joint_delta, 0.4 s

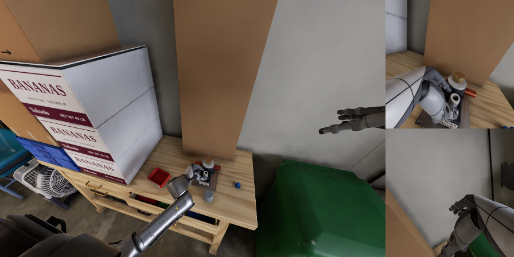R joints 38 65 4 130 -125 88 -77, 571 -254 564, 53 60 -60, 77 -64 4, 104, tips 9 -10 133, 25 112 135, 7 113 135, -11 113 131. L joints -1 13 -29 100 -15 -37 94, 593 121 82, 43 -64 -63, -83 -56 1, 25, tips 14 -21 134, 16 -79 136, 6 -47 80, -11 -44 71. Torso joints 898. Camera 136 27 789, 74 26 -62, 33 -94 0

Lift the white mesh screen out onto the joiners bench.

R500500500501500500500500 L506491497483483509514490t501494500i500509500m500499501r500500500
